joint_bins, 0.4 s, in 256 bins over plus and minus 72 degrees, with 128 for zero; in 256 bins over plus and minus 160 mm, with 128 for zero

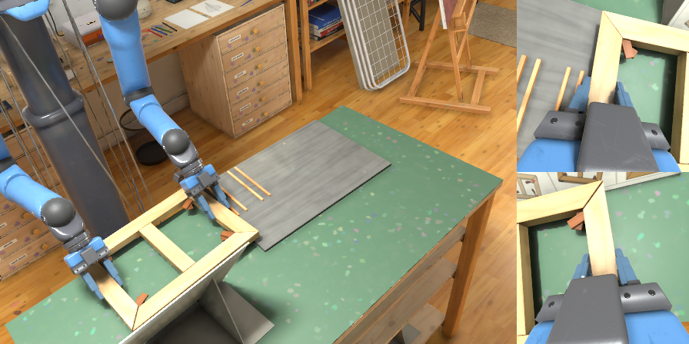R joints -9 -20 118 -5 -61 8, 447 -171 47, 62 3 -79, 5 -100 0, 45. L joints -10 -22 120 -9 -61 15, 430 184 47, 62 3 -79, 5 -100 0, 45. Torso joints 722. Base. Camera 1328 -281 1028, -62 43 -65, 64 76 -11

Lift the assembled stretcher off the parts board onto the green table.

128 128 128 128 128 128 94 128 128 128 128 128 128 94 128 128 122 128
